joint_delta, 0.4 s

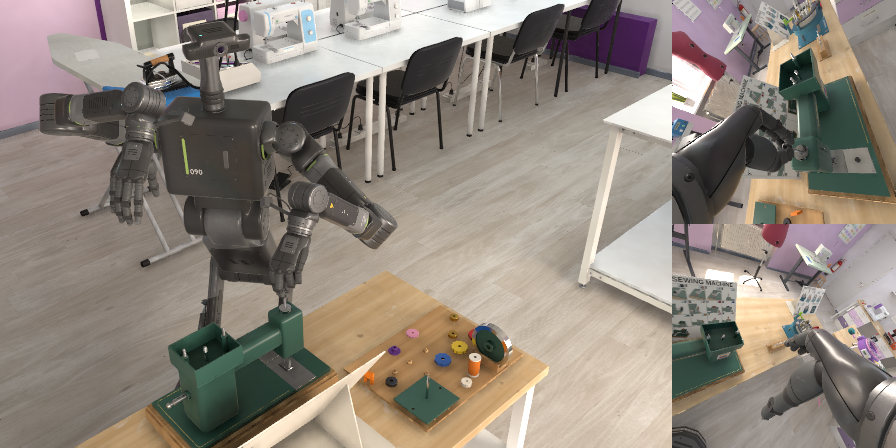R joints 121 13 -85 79 -97 92 -114, 504 9 534, 0 0 -100, 100 0 0, 96, tips 15 -12 123, 21 106 124, 4 106 125, -13 107 122, -28 104 102. L joints 40 50 -15 116 57 -94 18, 459 293 306, 0 0 -100, -96 27 0, 3, tips 16 -38 124, 24 -55 126, 6 -57 125, -10 -43 56, -22 -42 51. Torso joints 370. Base. Camera 1722 621 1280, -84 -14 -52, -16 99 -1

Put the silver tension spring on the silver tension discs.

Rt500500500 L485502502507495508502497t502488496i498507498m500505497r500501500l500500500 B500500500
